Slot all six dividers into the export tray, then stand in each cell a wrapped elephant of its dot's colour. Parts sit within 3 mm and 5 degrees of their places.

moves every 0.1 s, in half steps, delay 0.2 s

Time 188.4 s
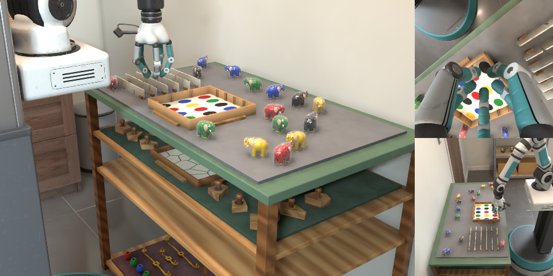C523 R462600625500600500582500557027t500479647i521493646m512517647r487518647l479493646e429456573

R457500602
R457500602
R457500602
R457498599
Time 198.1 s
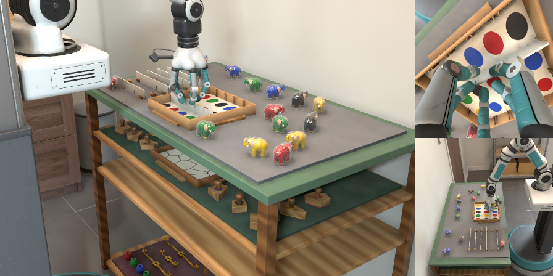C523 R489613611501600499583500556029t500476646i524494647m513518646r487518646l475494647e447464575

R473496612
R473498612i499499500l501500500
R474498610l501500500
R474498610t500501500i498499499l502499500
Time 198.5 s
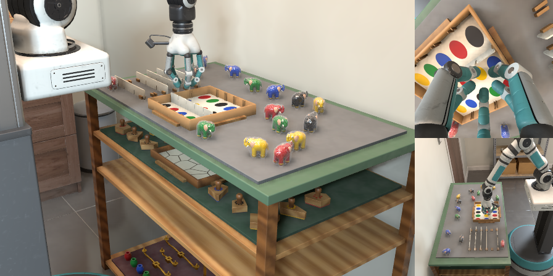C523 R485609629501600499583500556028t500477646i522494647m513518646r487518646l478494647e444466584

R474498610503498500500
R473498609i499500500
R473498609
R474498610
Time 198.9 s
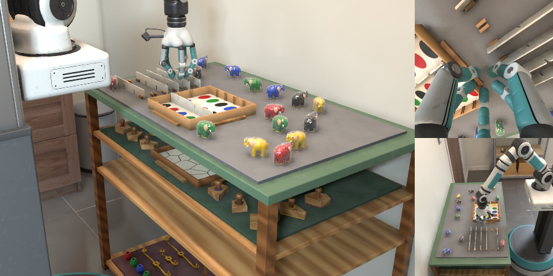C523 R478609657501600499582500557028t500478646i521493646m513518646r487518646l479493647e442473596

R476498609
R480512584
R487530552
R494526524
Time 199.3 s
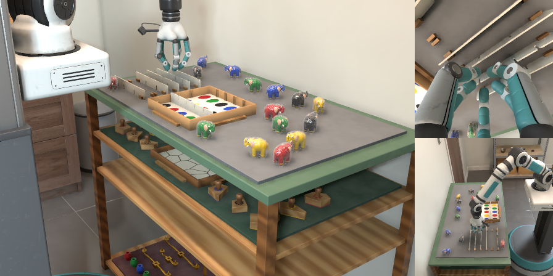C523 R473609679501600499582500557027t500478646i521493647m513518646r487518646l480493647e440484608

hold
R500498497503500500500
hold
hold
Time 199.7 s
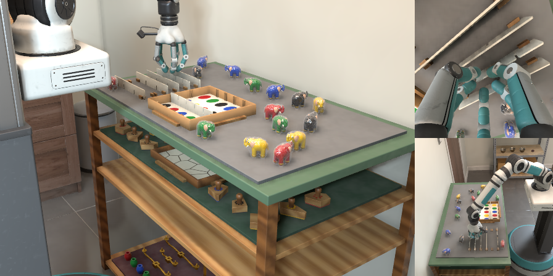C523 R471613689501600499582500557027t500478646i521493647m513518646r487518646l480493647e440490613

R502508496
R500520494501500502500
R500524494
R500522497
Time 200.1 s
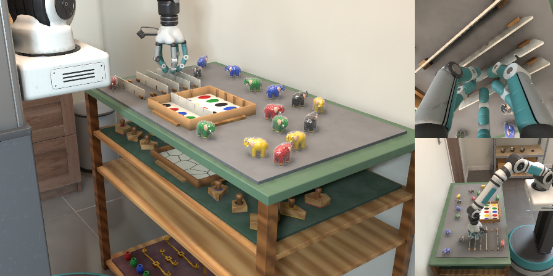C523 R471614689501600500582500557027t500478646i521493647m513518646r487518646l480493647e440490613

R499514498
R499506498
R500502497
hold
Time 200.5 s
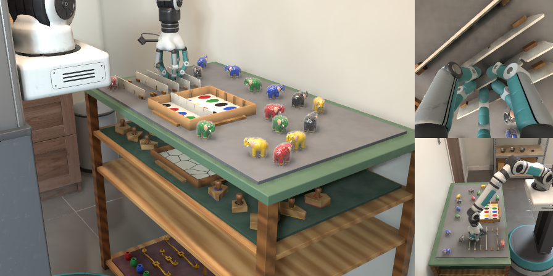C523 R471619689500600500582500557027t500478646i521493647m513518646r487518646l480493647e441493614

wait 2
Rt500502500i497501500m499498500r501498500l502501500
Rt500504500i495502500m497496500r502496500l504502500
Rt500504500i495502500r503496500l505502500
Rt500504500i494502500m497496500r503496500l505502500
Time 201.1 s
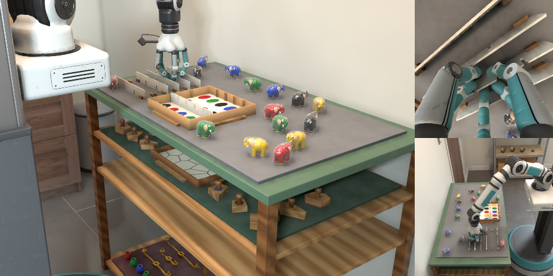C523 R471620689500600500582500557027t500479646i520493647m513518646r487518646l480493647e441493615

Rt500504500i494502499m497496500r503496500l505502500
Rt500504500i494502499m497496500r503496500l505502500
Rt500504501i494502500m497496500r503496500l505502500
Rt500504500m500500499r500500499l506502499
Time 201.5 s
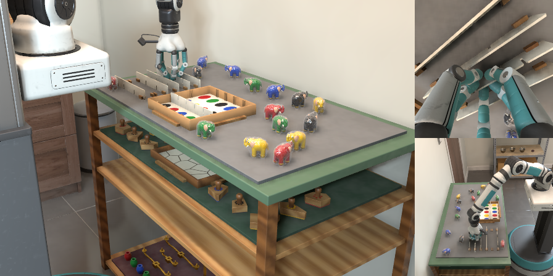C523 R471620689500600500582500557016t500484646i514495647m510513647r490513647l485495647e441493615

Rt500505500i493503500l507503499
Rt500506499i492503500r500500499l508503500
Rt500506499l508503500
Rt500507499i493502499m500499500l507502500
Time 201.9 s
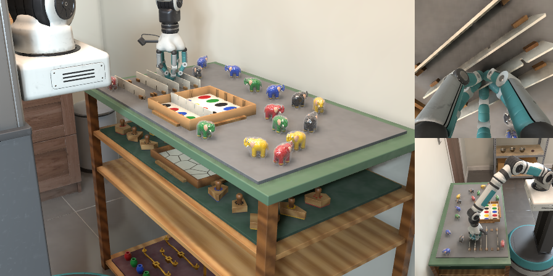C523 R471620689500600500582500557013t500488647i510496649m509513647r491513647l489496648e441493615

R499488498t500505496i491503494m497495497r503495497l509503494
R499464498t500505496
R502442493t500505496i491502494m497494497
R507434481
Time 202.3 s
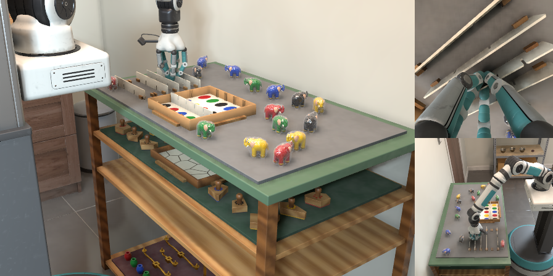C523 R471619689500600500582500557013t500490649i508498651m509514647r491514647l491498651e441493614

R518444460t500504497
R534468427i492502496
R548490400497500500500
R551498389i492503496
